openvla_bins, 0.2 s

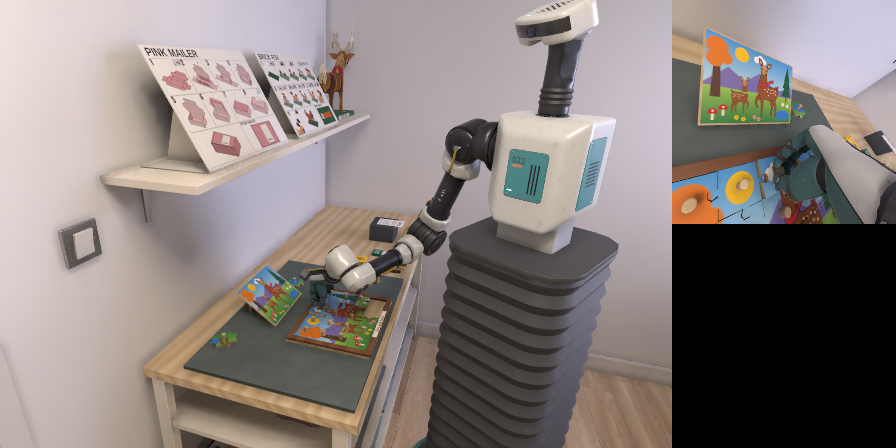R -50 245 1282, -1 92 38, -46 -35 82, 4, tips 15 37 124, 24 55 125, 7 57 125, -10 41 59, -21 40 53. Base. Camera 742, 1 -93 -36

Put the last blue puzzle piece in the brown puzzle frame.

128 130 128 129 127 128 0 128 128 128 128 128 128 128 128 128 128 128 128 128 128 128 128 128 128
